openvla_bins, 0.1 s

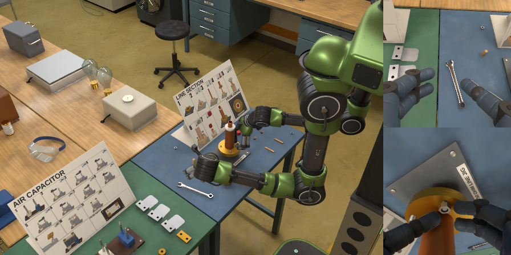R 209 83 1789, -29 78 56, 36 63 -69, 15, tips 0 -16 129, 12 16 131, -12 15 130. L 8 164 1503, -41 27 87, 73 -47 49, 34, tips 0 27 145, 12 -25 147, -12 -25 146. Base. Camera 2200, -4 -75 -66

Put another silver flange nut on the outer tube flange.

131 126 126 128 128 128 31 128 128 128 128 128 128 128 128 128 128 128 128 128 128 128 71 128 128 128 128 128 128 128 128 128 128 128 128
